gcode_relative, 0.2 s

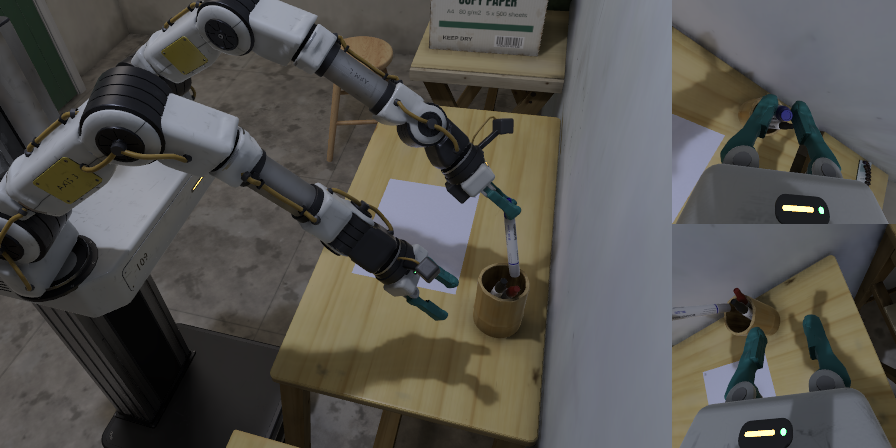R 625 -33 937, 71 8 -70, -12 -96 -24, 40. L 700 123 994, 75 -7 -66, 25 -89 38, 14. Camera 687 -556 1634, -27 65 -71, 95 30 -9

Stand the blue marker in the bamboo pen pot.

T2 G91 G1 X2.6 Y-1.7 Z-27.9 A0.5 B-0.5 C0.5 S0.0
